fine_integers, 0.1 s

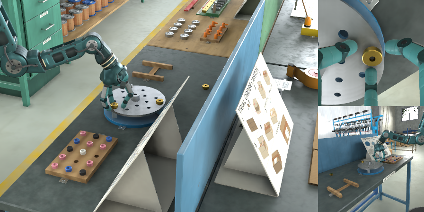R 490 28 66, -1 0 -100, -99 14 1, 44, tips 0 -30 153, 26 15 152, -27 15 153. Base. Camera 575 -1488 940, 4 86 -50, 100 -4 1
48997,2754,6620,20513,-23724,-61,4407,0,-3007,15267,2616,1510,15211,-2661,1536,15272,0,0,0

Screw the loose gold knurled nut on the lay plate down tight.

48892,2687,6766,21344,-23098,-41,4366,0,-2995,15255,2606,1543,15206,-2655,1533,15277,-20,0,5
